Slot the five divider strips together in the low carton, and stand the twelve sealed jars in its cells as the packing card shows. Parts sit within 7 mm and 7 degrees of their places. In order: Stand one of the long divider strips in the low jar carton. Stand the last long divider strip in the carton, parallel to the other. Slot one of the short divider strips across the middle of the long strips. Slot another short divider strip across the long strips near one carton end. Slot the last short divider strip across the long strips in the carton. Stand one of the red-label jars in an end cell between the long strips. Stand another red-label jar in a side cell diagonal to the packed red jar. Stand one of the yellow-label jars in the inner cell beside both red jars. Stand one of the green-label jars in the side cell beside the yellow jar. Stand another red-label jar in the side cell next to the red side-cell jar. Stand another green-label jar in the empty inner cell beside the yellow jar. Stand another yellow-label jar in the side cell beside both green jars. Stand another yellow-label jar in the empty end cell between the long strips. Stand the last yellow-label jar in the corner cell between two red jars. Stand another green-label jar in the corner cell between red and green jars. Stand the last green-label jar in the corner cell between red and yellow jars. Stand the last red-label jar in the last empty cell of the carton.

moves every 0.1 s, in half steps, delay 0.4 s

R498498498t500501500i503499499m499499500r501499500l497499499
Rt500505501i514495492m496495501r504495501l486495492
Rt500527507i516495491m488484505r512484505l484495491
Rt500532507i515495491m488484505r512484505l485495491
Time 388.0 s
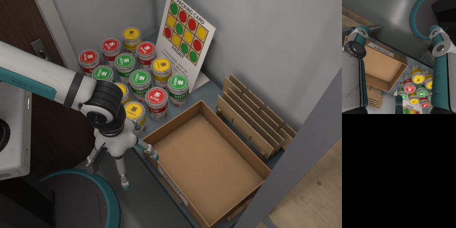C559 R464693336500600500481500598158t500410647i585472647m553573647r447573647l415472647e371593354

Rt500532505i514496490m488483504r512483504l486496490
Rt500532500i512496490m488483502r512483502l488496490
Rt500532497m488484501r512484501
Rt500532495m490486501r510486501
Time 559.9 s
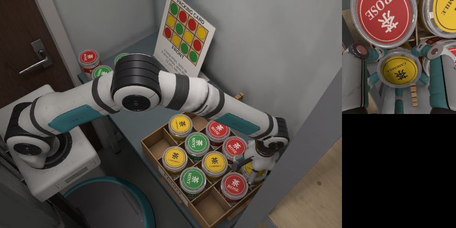C559 R566751348500600500546500589082t500452646i547485646m529540647r471540646l454485646e481632349

R502496500500498500500m501501500r499501500
R502482500t500495500i505498500m503504500r497504500l495498500
R498466500t500493500i507497500m505506500r496505500l493498500
R489456506i506498500m503504500l494498500
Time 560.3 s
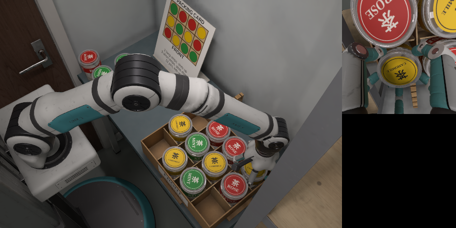C559 R566751348500600501546500589085t500450646i548485647m530542647r470541647l452484647e481632349

R474458515500502500500i503499500
R453464531500504500500
R434472547500506500500
R420482560500506500500
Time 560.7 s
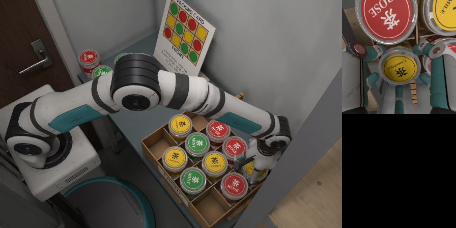C559 R567748348500600501545500589093t500446646i552484647m532545647r468544647l449483647e480631349

R413490566500506500500
R411496566500504500500
R411498566500504500500
R413500566500506502500
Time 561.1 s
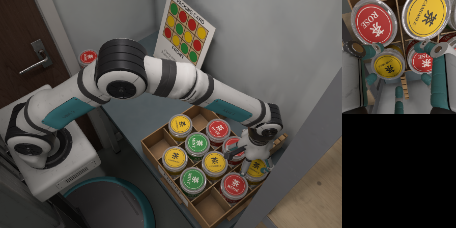C559 R558741354500600501547499588099t500443646i555483647m534547647r467546647l446482647e472622351

R413498566500506502500
R413498566500506502500
R413500566
R413500566502504500500
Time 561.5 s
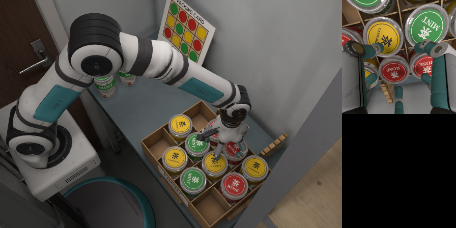C559 R539740368501600500550500586099t500443646i555483647m534547647r467546647l446482647e461611357

R413500566502506500500
R412500564500506502500
R412500564500506502500
R413498566
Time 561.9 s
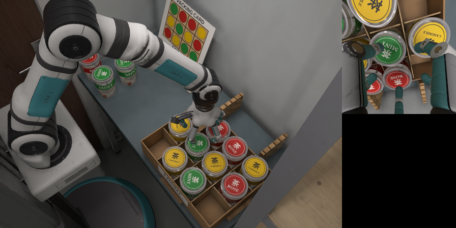C559 R521740382500600500554500584099t500443646i555483647m534547647r466546647l446482647e451605362

R413498566502504502500
R414500563502506502500
R414500563500506502500
R412500564500506502500
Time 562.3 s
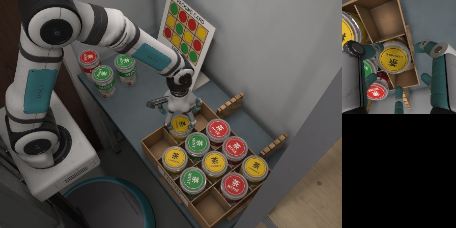C559 R502740396501600500558500582099t500443646i555483647m534547647r466546647l446482647e441601367

R413500566502506500500
R414500563502504500500
R414498563502504502500
R415498565500506502500
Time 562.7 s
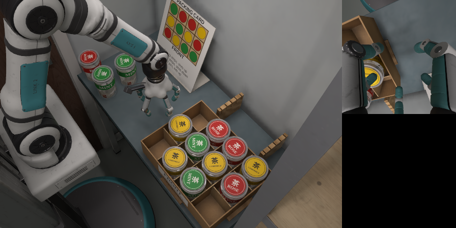C559 R483740410500600500561500579099t500443646i555483647m534547647r466546647l446482647e432598370

R415498565500506502500
R415500565502504502500
R415500565502504502500
R415500565502506502500
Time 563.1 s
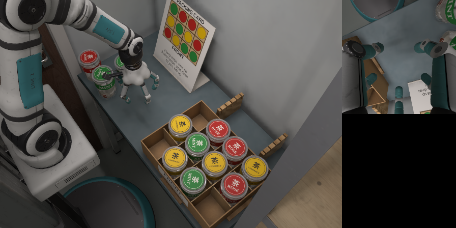C559 R464740424501600500564500577099t500443646i555483647m534547647r466546647l446482647e425597374

R416502563500506502500
R427514557500504502500
R442526546
R461526530502502502500
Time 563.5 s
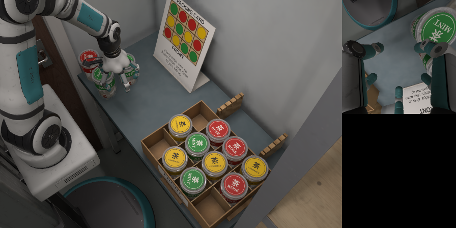C559 R446741438501600500567500574099t500443646i555483647m534547647r466546647l446482647e420598380

R477520517
R491510506
R498502500
hold
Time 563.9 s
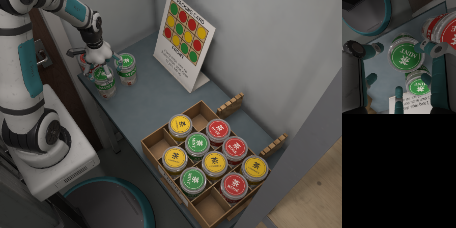C559 R430744450501600499569500572099t500443646i555483647m534547647r466546647l446482647e415601388

hold
hold
hold
R503498495
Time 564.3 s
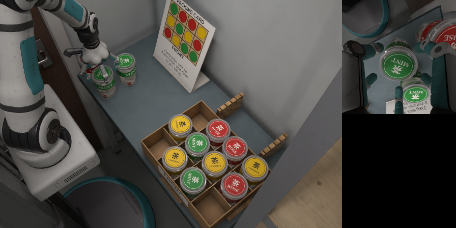C559 R427747452500600500570500572099t500443646i555483647m534547647r466546647l446482647e415603392

R503498493
hold
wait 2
R502510498t500504501i497501500m498497500r502497500l503501500
R504520497t500505501i495501500m497496500r503496500l505502500
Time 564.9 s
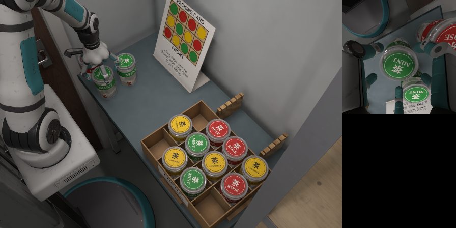C559 R427747452500600500570500572099t500443646i555483647m534547647r466546647l446482647e415603391

R502524498t500505500
R500518498t500505500i495501500m497496500r503496500l505502500
R500510498t500505500i495502500m497496500r503496500l505501500
R500498498t500505500i495502500m497496500r503496500l505501500
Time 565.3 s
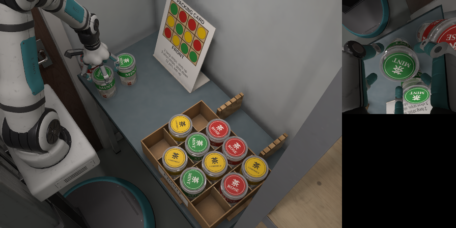C559 R427748452500600500570500572096t500444647i554483647m533546647r467546647l447483647e415603392

R500484498t500501500i495502500m497496500r503495500l505501500
R503470493t500503499i497501499m498497499r502497499l503501499
R513466481t500507498i491503498m494492498r506492498l509503498
R523466463t500512497i485505496m491487496r510487496l515505496
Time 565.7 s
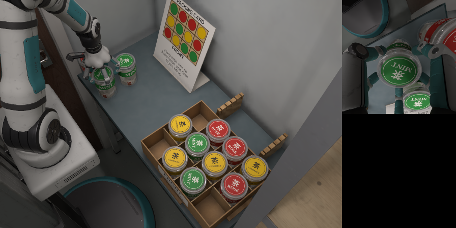C559 R427752452500600500570500572086t500450647i548484647m530542647r470541647l452485647e416605395

R540464441t500513497i484505496m490486496r510486496l516506496
R553462425500502500500
R561462417l515505497
R561460415
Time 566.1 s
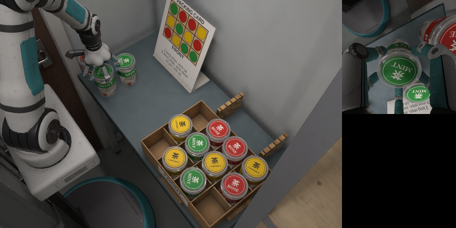C559 R429746450500600500570500572083t500451646i547485646m529541647r471540647l453485646e415602391

R561460413
R563460413
R563460413
R563460413
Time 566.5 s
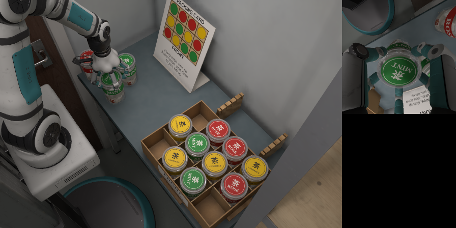C559 R441739435499600501570500571082t500451646i547485646m529540646r471540647l454485646e417597377

R563460413
R563460415
R563460415
R563460415
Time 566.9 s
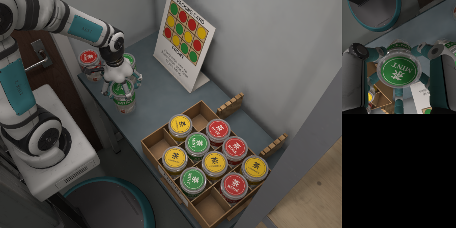C559 R454730417499600501570500571082t500451646i547485646m529540646r471540647l454485646e415593362

R565460414
R565462412
R565466412498502498500
R567472412
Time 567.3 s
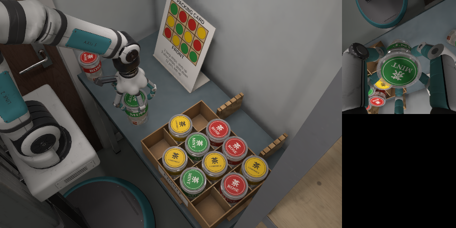C559 R468722399499600501570500571082t500452646i547485646m529540646r471540647l454485646e409592352

R568482409
R568492408
R570498407
R570500407
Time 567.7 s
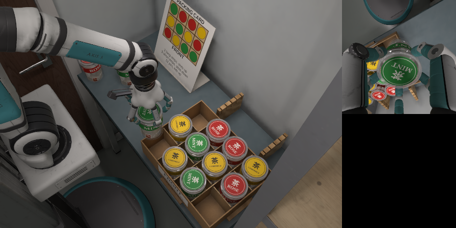C559 R481715381500600501571499571082t500452646i547485646m529540646r471540647l454485646e405592349

R568502408
R568502409
R568500409
R568500408
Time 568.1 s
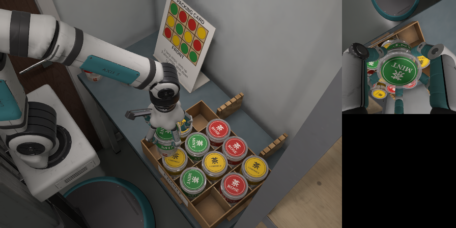C559 R496713362500600501571500570082t500452646i547485646m529540646r471540647l454485646e412592351

R568500408
R566502410
R560502419
R552500429
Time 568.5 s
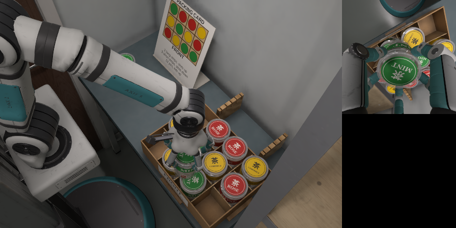C559 R510714343500600501571500571082t500452646i547485646m529540646r471540647l454485646e424594349

R537498448
R521498470
R508498486
hold
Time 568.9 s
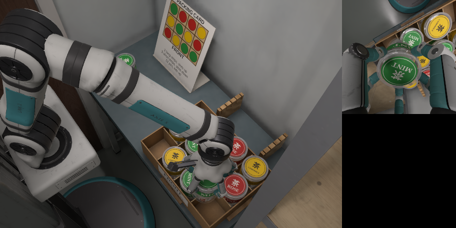C559 R524714325499600501571500571082t500452646i547485646m529540646r471540647l454485646e438598344

R498498500t500511498i484504497m491486497r510487496
hold
hold
hold
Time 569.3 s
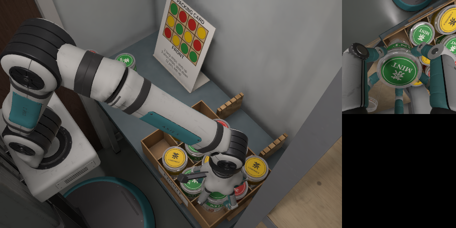C559 R529714319500600500571500571082t500452646i547485646m529540646r471540647l454485646e443600341

R496498503
hold
R496498503
hold
hold
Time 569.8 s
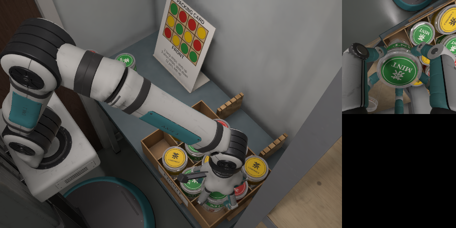C559 R529714319500600500571500570082t500451646i547484646m529540646r472540646l454485646e443600341

hold
R498518498
R498538498
R498552498
R500556498
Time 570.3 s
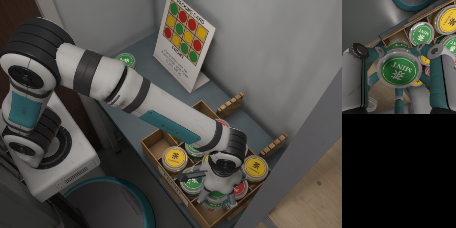C559 R528714320500600500571500571082t500451646i547484646m529540646r472540646l454485646e443600341

R498558498
R498558500
R498570500
R498584502
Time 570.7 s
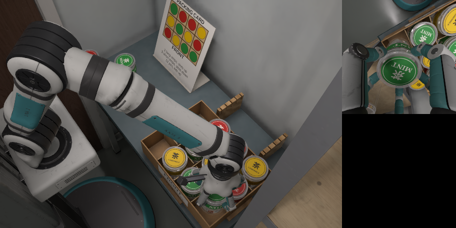C559 R528721320500600500571500571082t500451646i547484646m529540646r472540646l454485646e446602340

R498578502
R498560502
R498540500
R496524501
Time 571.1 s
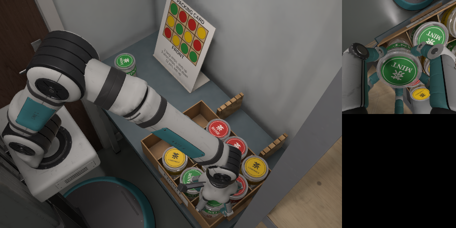C559 R528735320500600500571500571082t500451646i547484646m529540646r472540646l454485646e453606338

R496510501
hold
R498498500
hold
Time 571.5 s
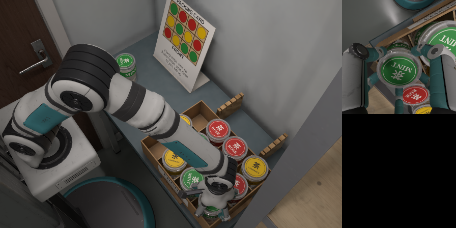C559 R528749320500600500571500571082t500451646i547484646m529540646r472540646l454485646e461612336

Rt500509499i488504498m493490498r507490498l512503498
Rt500503499i496501499m498497499r502497499l504501499
Rt500499500i501500500m500501500r500501500l499500500
R498498498r500501500
Rt500499500m500501500r500501500l499500500
R497498496t500499500i501500500m501500500r500501500
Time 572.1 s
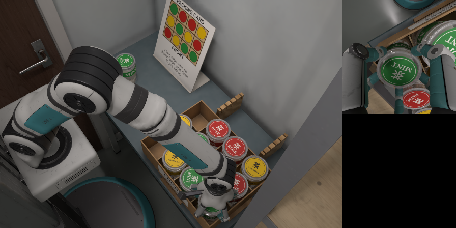C559 R528751320500600500571500571082t500451647i547484646m529540646r472540646l454485646e462613336

R497496496t500497500i503499500m502502500r498502500l497499500
R497480496t500494500i507498500m504505500r496506500l493498500
R496464501t500494500m504506500r496505500
R492456512i504499500m502504500
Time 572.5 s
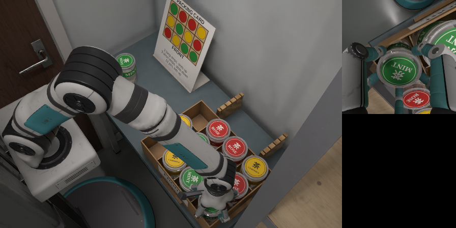C559 R528751320500600500571500571086t500449647i549484646m530542646r471541646l452484646e462613336

R485458527m501501500
R471466552
R461472575
R453482593
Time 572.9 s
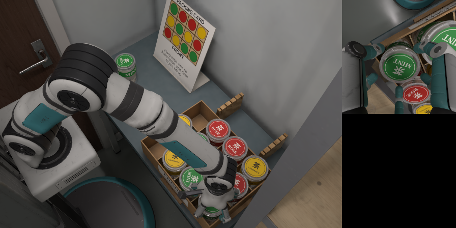C559 R528746320500600500571500570097t500444647i554482646m534546646r467546647l446483646e460611336

R448492600500500500500
R446498600
R448500598
R448500598
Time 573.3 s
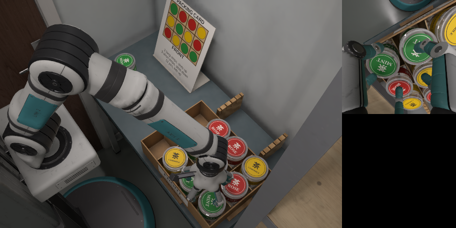C559 R522739332500600500571500571099t500443647i555482646m534546646r467547646l445482646e452605342

R446500598
R446500598
R448500600
R448500600
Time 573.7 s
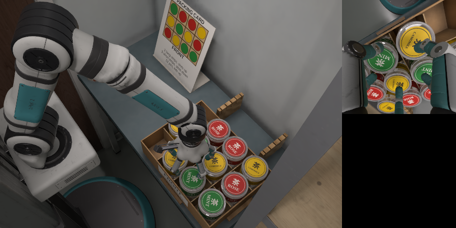C559 R511739353500600499571500570099t500443647i555482646m534546646r467547646l445482646e444600350

R448500598
R448500598
R450500599
R448500600
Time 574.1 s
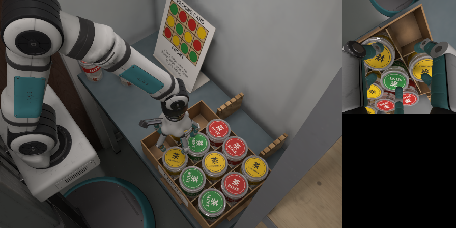C559 R499739375501600499571500570099t500443647i555482646m534546646r467547646l445482646e437598357

R448500598
R448500598
R450500599
R450498599502498502500
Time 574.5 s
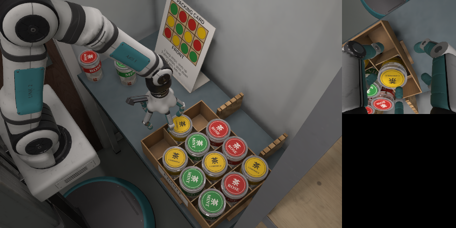C559 R488740396501600499571500570099t500443647i555482646m534546646r467547646l445482646e433597364

R450498599
R450500599
R449500597
R449500597
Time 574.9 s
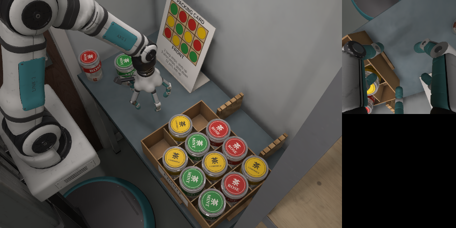C559 R476740417501600499571500571099t500443647i555482646m534546646r467547646l445482646e430598372

R449498597
R449500597
R449502595
R455514584
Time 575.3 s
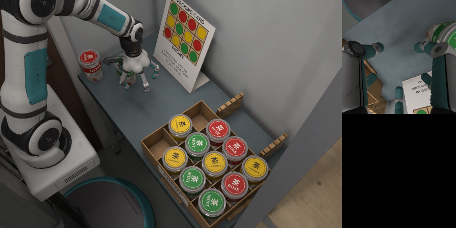C559 R465740438500600499570500571099t500443647i555482646m534546646r467547646l445482646e428600381

R463524570
R474526546
R485520525
R494510509
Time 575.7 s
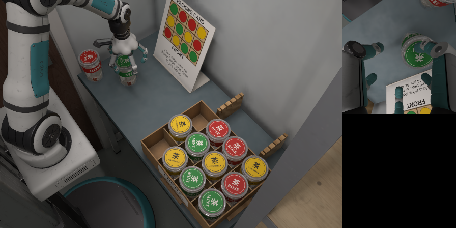C559 R453741459500600499570500571099t500443647i555482646m534546646r467547646l445482646e425605392

R498502500
R499498496500500500500
R501498496
hold
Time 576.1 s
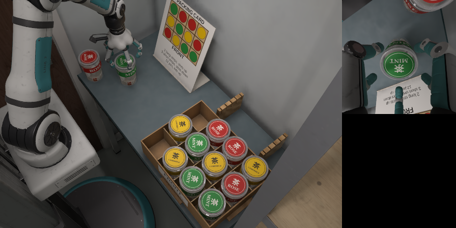C559 R448746468500600499570500571099t500443647i555482646m534546646r467547646l445482646e424610401

hold
hold
hold
R501496494
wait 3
R502512498500498500500t500502500i498501500m499499500r501498500l502500500
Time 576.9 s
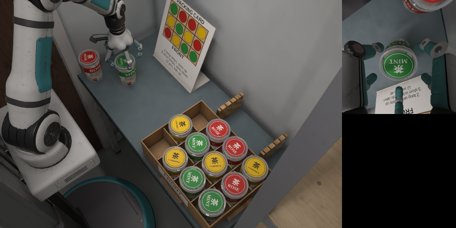C559 R449746468500600499570500571099t500443647i555482646m534546646r467547646l445482646e425611401

R502524498502496500500t500505500i495502500m497496500r503496500l505501500
R502526498
R502518498t500505500i495501500m497496500r503496500l505502500
R499510496t500505500i495501500m497496500r503496500l505502500
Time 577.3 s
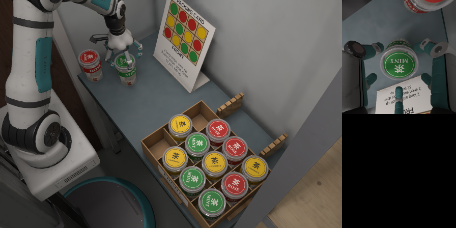C559 R449746468500600499570500571099t500443647i555482646m534546646r467547646l445482646e425610401

R499500496t500505500i495501500m497496500r503496500
R500484498t500505500i495502500m497496500r503496500l504502500
R501470496t500502500i498501500m498498500r501498500l502501500
R511462486500498500500t500506499i492503499m495493499r505493499l508503499
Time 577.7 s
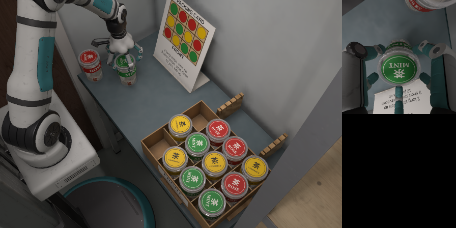C559 R449751468500600500569500572090t500447647i550484646m532543647r469543646l450483646e426613404

R527458472500494500500t500510498i486504497m491488497r509487497l514504497
R545452459500490500500t500512497i483505496m490486496r510485496l516505496
R559446448500486500500i484505496r510486496
R566444438500484500500
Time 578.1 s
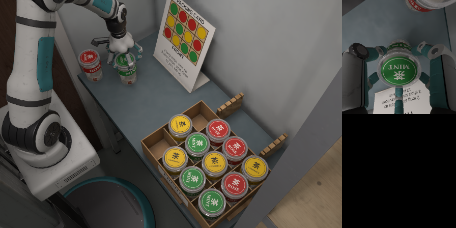C559 R449749468500600500569500572085t500450647i548485647m530541647r470541647l452485647e425612402

R568442438500484500500
R566442438500484500500
R568442438500484500500
R568442438498484498500
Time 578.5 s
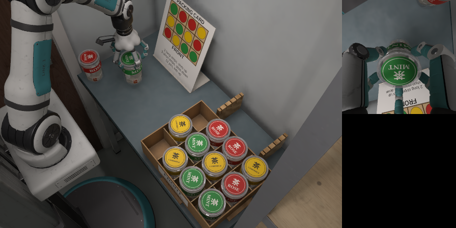C559 R456741462500600500565500576083t500451647i547485647m529540646r471540647l453485646e427606393

R568442438498484498500
R569446438500484500500
R571450435500484500500
R573464433498482498500
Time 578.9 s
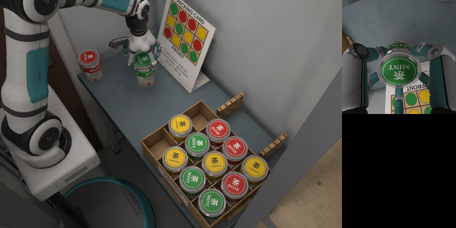C559 R471729450500600501555500583083t500451646i547485646m529540646r471540647l453485646e428601382

R576478430498482498500
R580490428500482500500
R580498428500482500500
R578500428500482498500
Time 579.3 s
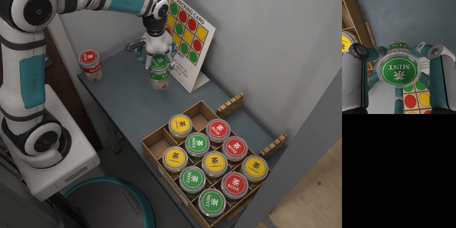C559 R488716435499600501544500590083t500451646i547485646m529540646r471540647l453485646e429598373

R576500428500482498500
R569500434500482498500
R559500446500486498500
R541500461500490498500
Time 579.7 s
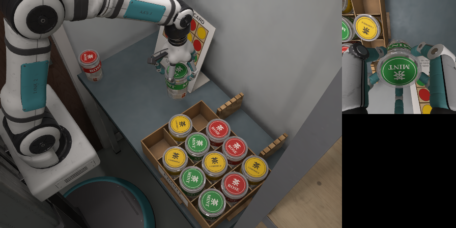C559 R505714421499600500531500595083t500451646i547485646m529540646r471540647l453485646e434599370

R526498475500494498500
R511498486
hold
hold
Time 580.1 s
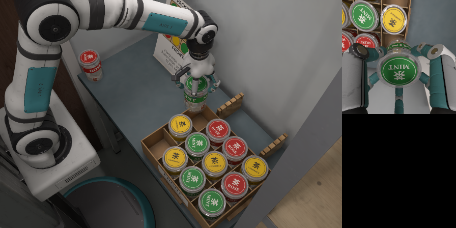C559 R520714408500600500519500598083t500451646i547485646m529540646r471540647l453485646e441601368

hold
hold
hold
R498498500
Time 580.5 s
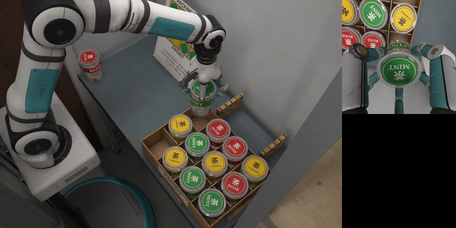C559 R524714405500600500516500599083t500451646i547485646m529540646r471540647l453485646e443602367

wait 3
R497518496
R497538496
R499552496
R499558496
